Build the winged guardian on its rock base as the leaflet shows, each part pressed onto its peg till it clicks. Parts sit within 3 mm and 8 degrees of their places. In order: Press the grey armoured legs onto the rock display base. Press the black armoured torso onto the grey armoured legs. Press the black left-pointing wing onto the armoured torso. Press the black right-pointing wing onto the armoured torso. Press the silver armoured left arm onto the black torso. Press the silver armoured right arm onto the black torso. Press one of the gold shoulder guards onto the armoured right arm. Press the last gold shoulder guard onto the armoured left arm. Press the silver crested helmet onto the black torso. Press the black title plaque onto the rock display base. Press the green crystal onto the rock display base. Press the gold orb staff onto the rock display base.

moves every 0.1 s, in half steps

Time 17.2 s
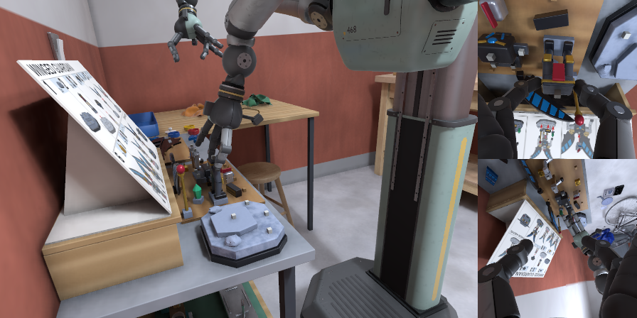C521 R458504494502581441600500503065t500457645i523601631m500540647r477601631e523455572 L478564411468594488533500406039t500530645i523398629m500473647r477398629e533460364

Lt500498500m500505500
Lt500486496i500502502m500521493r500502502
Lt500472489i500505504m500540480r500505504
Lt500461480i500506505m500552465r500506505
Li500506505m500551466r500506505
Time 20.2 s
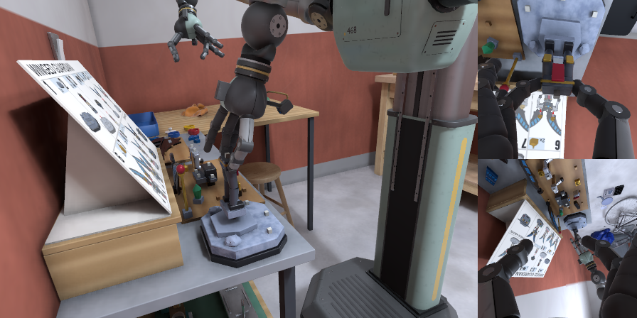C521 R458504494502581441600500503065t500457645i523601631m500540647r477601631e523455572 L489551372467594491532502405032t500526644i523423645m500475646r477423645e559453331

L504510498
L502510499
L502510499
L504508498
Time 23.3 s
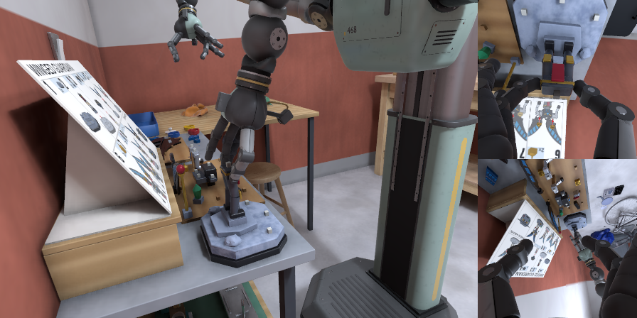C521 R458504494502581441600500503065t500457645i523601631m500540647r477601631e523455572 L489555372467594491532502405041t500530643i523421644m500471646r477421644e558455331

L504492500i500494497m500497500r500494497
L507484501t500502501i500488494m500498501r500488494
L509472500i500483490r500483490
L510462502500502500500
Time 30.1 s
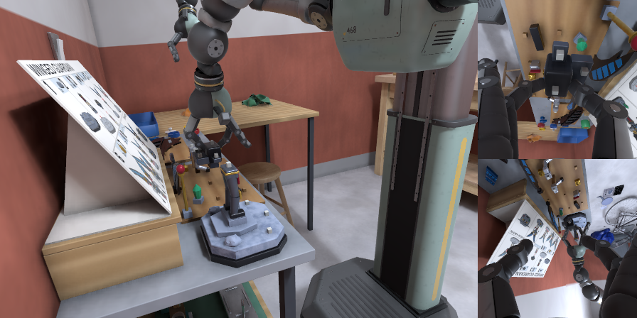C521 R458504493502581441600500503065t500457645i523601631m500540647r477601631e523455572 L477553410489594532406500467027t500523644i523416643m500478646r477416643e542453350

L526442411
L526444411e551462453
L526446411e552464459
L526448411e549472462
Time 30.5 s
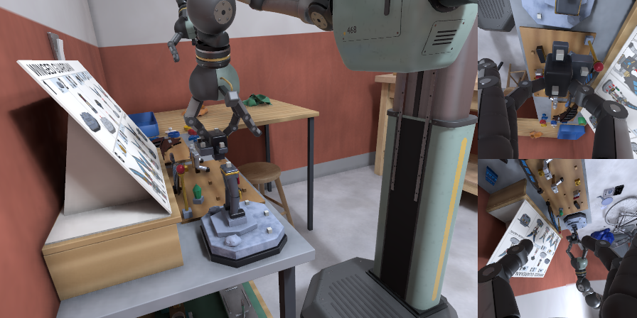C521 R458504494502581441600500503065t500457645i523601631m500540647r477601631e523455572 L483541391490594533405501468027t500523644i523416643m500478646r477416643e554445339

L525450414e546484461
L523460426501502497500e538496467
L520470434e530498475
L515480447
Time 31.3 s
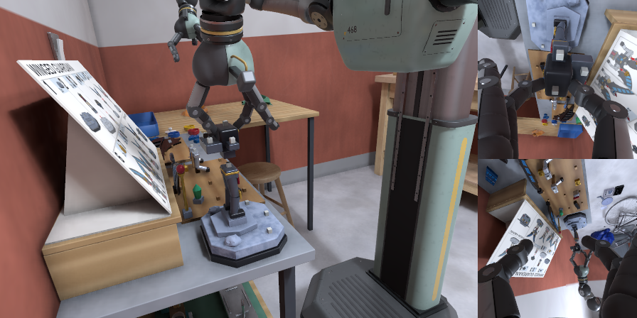C521 R458504494502581441600500503065t500457645i523601631m500540647r477601631e523455572 L488534371491594533405503468026t500523644i523416643m500478646r477416643e566443329

L503502501
hold
hold
L504500500
L504506500498500501500
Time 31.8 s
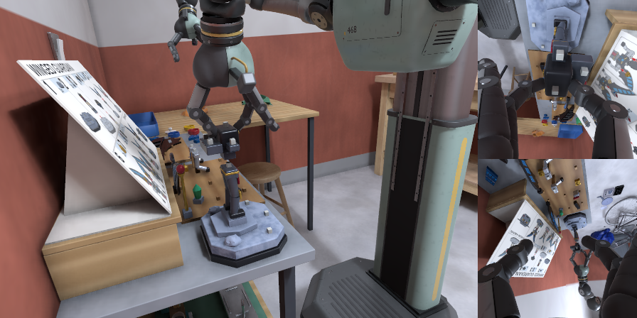C521 R458504494502581441600500503065t500457645i523601631m500540647r477601631e523455572 L488535372491594533405502468026t500523644i523416643m500478646r477416643e566443329

L503508501
L503510501499500503500
L502510499
L504510498e496516495
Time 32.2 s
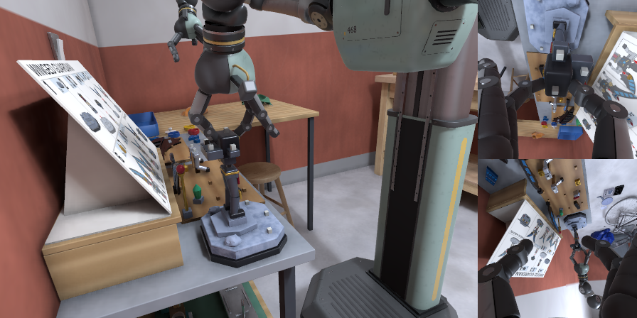C521 R458504494502581441600500503065t500457645i523601631m500540647r477601631e523455572 L488537372490594532405501468026t500523644i523416643m500478646r477416643e566444329

L504508498e493522494
L504508498e494518496
hold
hold
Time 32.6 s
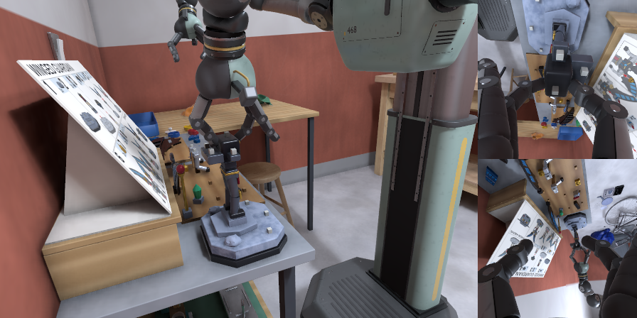C521 R458504493502581441600500503065t500457645i523601631m500540647r477601631e523455572 L488539372490594532405501468026t500523644i523416643m500478646r477416643e566447328

L502500499
L503508501
L503518501
L504528500
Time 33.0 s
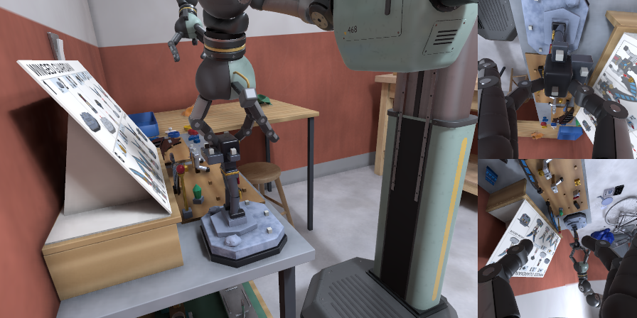C521 R459503494502581441600500503065t500457645i523601631m500540647r477601631e523455572 L488539372490594532405500468026t500522643i523416643m500478645r477416643e565448328

L504536500
L504538500
hold
L506526499
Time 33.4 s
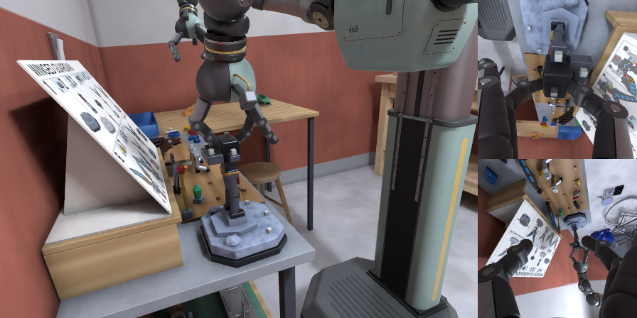C521 R459504494502581441600500503065t500457645i523601631m500540647r477601631e523455572 L488540372489594533405500468026t500521643i523416643m500477644r477416643e565449327

L506514499i500496497m500551467r500496497
L506504499
L506496499
L506494499
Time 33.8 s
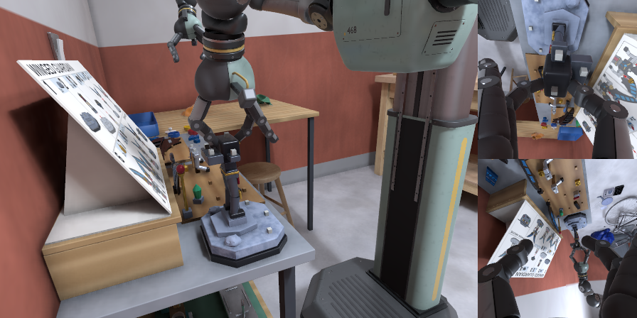C521 R458504494502581441600499503065t500457645i523601631m500540647r477601631e523455572 L488539372491594532405501468026t500522643i523417643m500477645r477417643e565448328

hold
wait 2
L504498500t500473487i500496497m500541478r500496497
L504500500t500490497i500498499m500516495r500498499
Lt500501500i500499500m500500501r500499500
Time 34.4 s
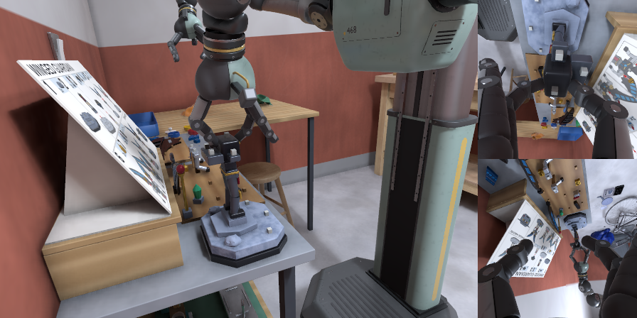C521 R458504494502581441600500503065t500457645i523601631m500540647r477601631e523455572 L488539372490594532405501468027t500523643i523417644m500477645r477417644e566448327

hold
Lm500499500
Lt500499499
Lt500502500i500497498m500497500r500497498
Lt500503500m500497500
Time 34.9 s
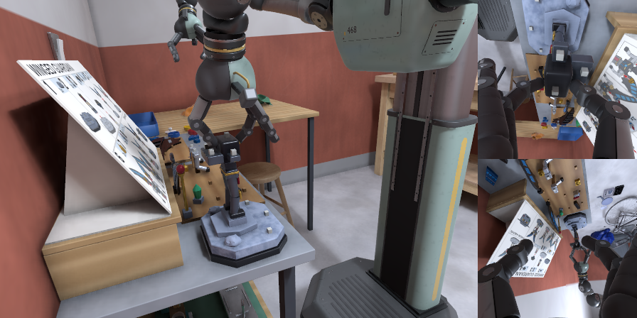C521 R458504494502581441600500503065t500457645i523601631m500540647r477601631e523455572 L488539372490594532405501468033t500525644i523416643m500475646r477416643e566448327

L504494498t500503500i500498499r500498499
L503486497i500500501m500499500r500500501
L504474494i500497498r500497498
L502466495t500501501i500491493m500499500r500491493
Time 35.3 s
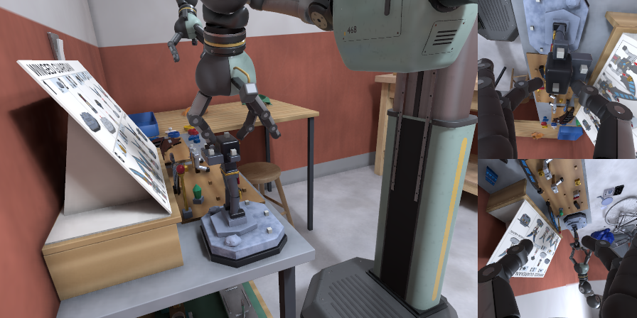C521 R458504494502581441600500503065t500457645i523601631m500540647r477601631e523455572 L489537371490594532405501468037t500528644i523414642m500473646r477414642e566447327

L493470508502500504500t500502501i500489492r500489492
L481482522501500508500i500489492r500489492
L472496535501502513500i500491493m500499501r500491493
L464504547503502516500
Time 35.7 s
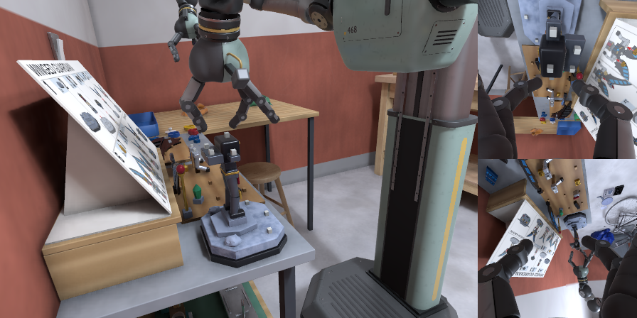C521 R459504494502581441600500503065t500457645i523601631m500540647r477601631e523455572 L484533375486593533405496469040t500530644i523400632m500472646r477400632e565446328

L454508558505502520500
L448514565505502522500i500498498r500498498e468518517
L444518570504502524500e465520520
L443522572505502526500i500497497r500497497e461528524
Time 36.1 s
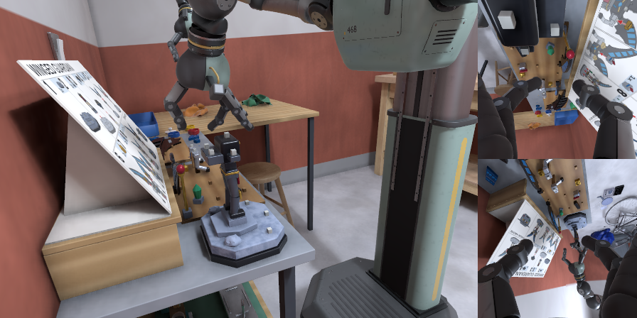C521 R458504494502581441600500503065t500457645i523601631m500540647r477601631e523455572 L472536389472589536406482470041t500530645i523400631m500471647r477400631e559450332

L445524571505504526500
L447526568504502524500
L455526560505502520500
L463526550504502518500
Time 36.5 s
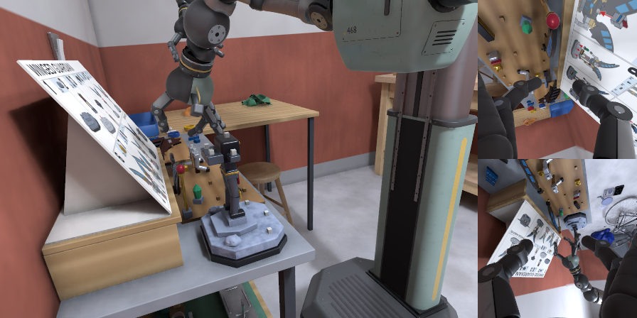C521 R458504494502581441600500503065t500457645i523601631m500540647r477601631e523455572 L460541404459582539410468471041t500530645i523400631m500471647r477400631e551457337

L473526537502502514500
L483524525502500510500
L491520513
L499514503
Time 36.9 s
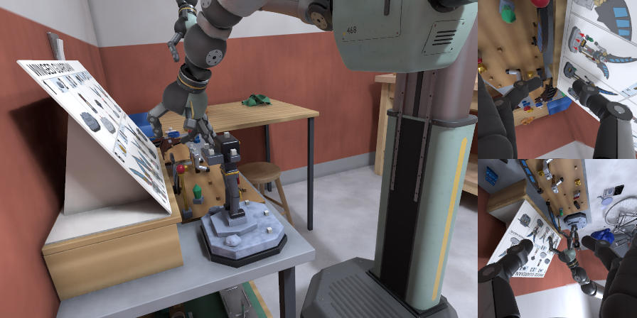C521 R458504494502581441600500503065t500457645i523601631m500540647r477601631e523455572 L455546410453579540412462471041t500530645i523400631m500471647r477400631e547462340

L504508498
hold
hold
hold
L502502499t500497501i500498498m500504500r500498498
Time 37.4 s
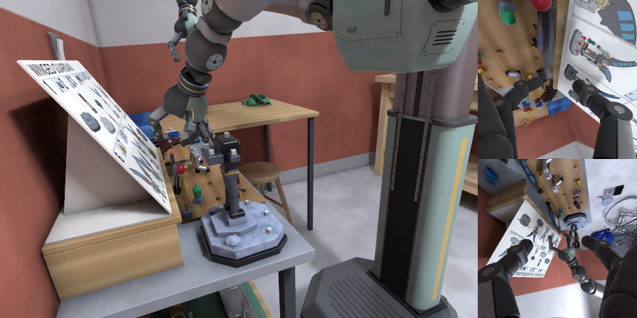C521 R458504494502581441600500503065t500457645i523601631m500540647r477601631e523455572 L455548410453578540412462471041t500530645i523400631m500471647r477400631e546463340

L502508499t500494501m500508500
L502520499t500491500m500506500
L501528497499500503500t500494500m500506500
L503540497t500494500m500505500
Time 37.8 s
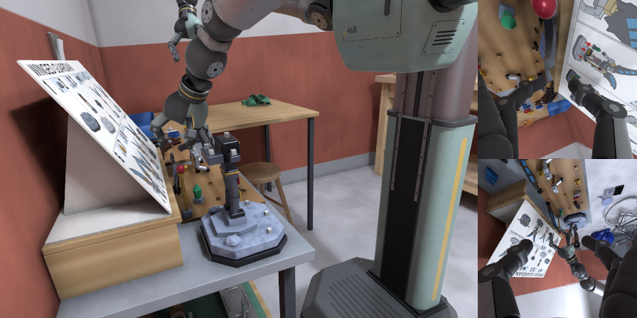C521 R458504494502581441600500503065t500457645i523601631m500540647r477601631e523455572 L454552410452578540412461471027t500523645i523400632m500478647r477400632e546466340

L503546497t500491497i500498498m500514495r500498498e489526509
L504542498t500498500i500497497m500502500r500497497
L504532500i500496496m500499501r500496496
L502522499t500501501i500497497r500497498
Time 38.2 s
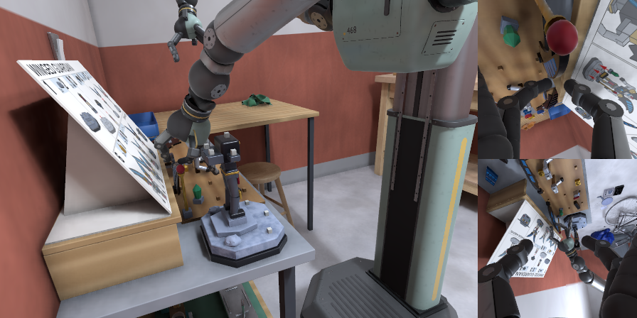C521 R458504494502581441600500503065t500457645i523601631m500540647r477601631e523455572 L454561410452578540413461471017t500519645i523401632m500484646r477401632e544471341

L504514498
L504506498r500497497
Li500497498
hold
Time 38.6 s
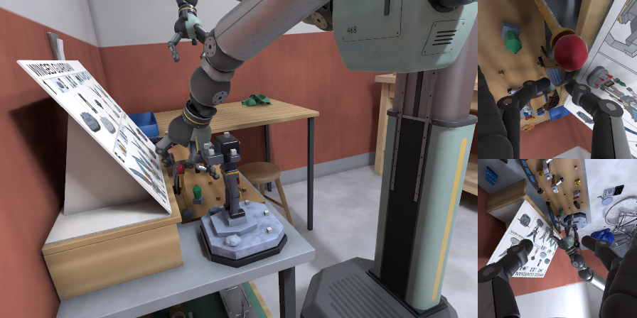C521 R458504494502581441600500503065t500457645i523601631m500540647r477601631e523455572 L454564410452578540413461471018t500519645i523401633m500483647r477398630e544472342

Li500496496
Lt500498500m500502500
L502500499t500495500m500505500
L504502498t500495500m500506500
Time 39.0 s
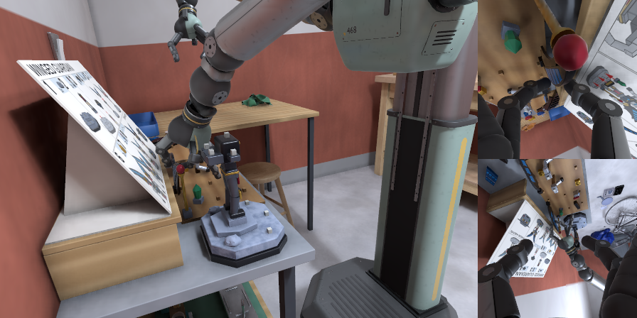C521 R458504494502581441600500503065t500457645i523601631m500540647r477601631e523455572 L454564410452578540413461471015t500517645i523398629m500485647r477397629e544472342

L504502498t500495500m500506500
Lt500495500m500506500
Lt500499500m500501500
Lt500486494i500503503m500521489r500503503
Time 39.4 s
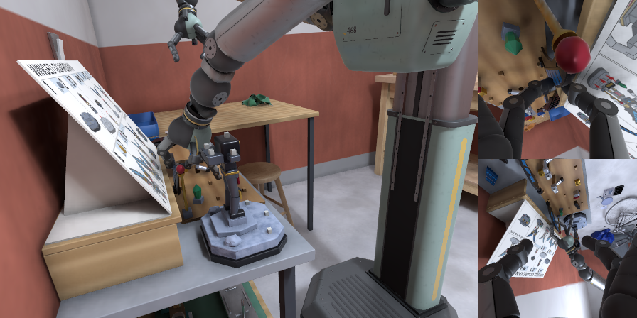C521 R458504494502581441600500503065t500457645i523601631m500540647r477601631e523455572 L454564409452578540413461471007t500514645i523397629m500489648r477397629e544473342

Lt500473484i500505504m500539472r500506505
Lt500465476i500506505m500548458r500506505
Lt500468478i500506505r500506505
Lt500473484i500506505m500544466r500506505
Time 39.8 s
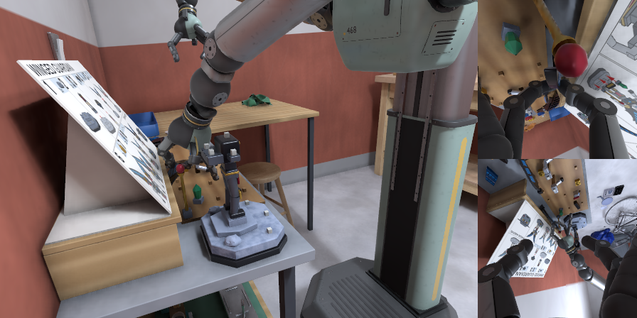C521 R458504494502581441600500503065t500457645i523601631m500540647r477601631e523455572 L454564410452578540413461471000t500509642i523403634m500491646r477403634e544473342

Lt500479489i500507505m500538474r500507505
Lt500485493i500507504m500531481r500507505
L505494502t500488495i500507504m500527485r500507504
L508488507i500507504r500506503
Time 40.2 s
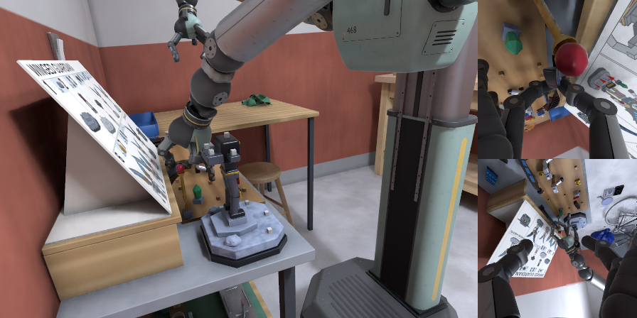C521 R458504494502581441600500503065t500457645i523601631m500540647r477601631e523455572 L455564410452578540413461471002t500510643i523412640m500491646r477411640e544472342

L514480516i500507504r500504502
L522472523t500486494i500507504r500505503
L530462528i500507503r500505503
L539452533501500497500
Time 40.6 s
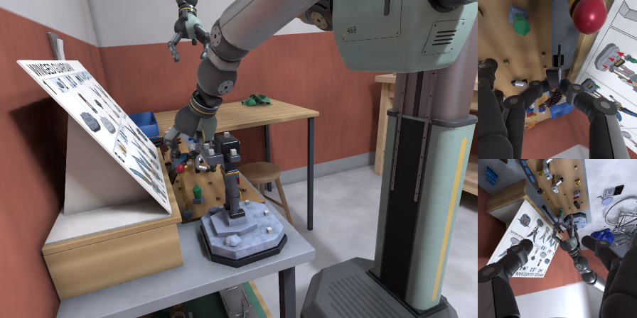C521 R458504494502581441600500503065t500457645i523601631m500540647r477601631e523455572 L459559415452578540413461471002t500510644i523420644m500491646r477418644e545469341

L550438528500500496500r500501500e511456495
L560428521499500494500e516446493
L566420510499500494500t500484492m500530482r500501500e526442486
L571418501499500492500t500481490m500534478r500502501
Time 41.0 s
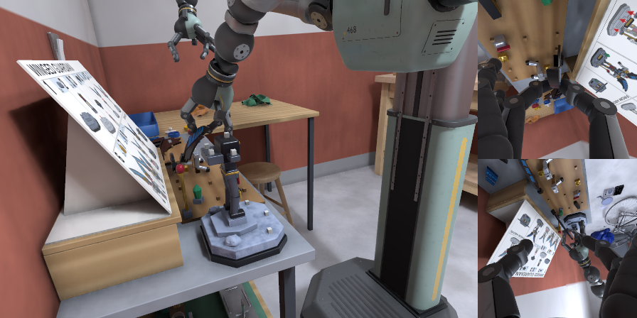C521 R458504494502581441600500503065t500457645i523601631m500540647r477601631e523455572 L470544420455580539411464471002t500510644i523423645m500491646r477420644e549458339

L571418492500500489500t500478488m500538473r500503501
L570418484500502489500t500475485m500542468
L568420476499502487500t500472482m500545462
L565420468499500487500t500469479m500548457e554448478
